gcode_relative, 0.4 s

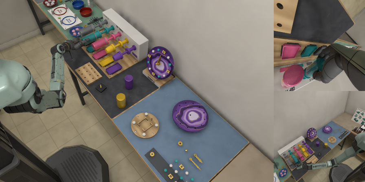R 605 539 116, 100 0 0, 0 71 -71, 46, tips 20 24 149, 31 88 150, 7 89 150, -13 52 67. Base. Camera 131 -614 1210, 36 44 -82, 78 -63 1

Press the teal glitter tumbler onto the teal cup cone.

G91 G1 X38.1 Y-0.5 Z0.0 A0.0 B0.0 C0.0 S31.0
M100 (base) -0.1 0.0 0.1
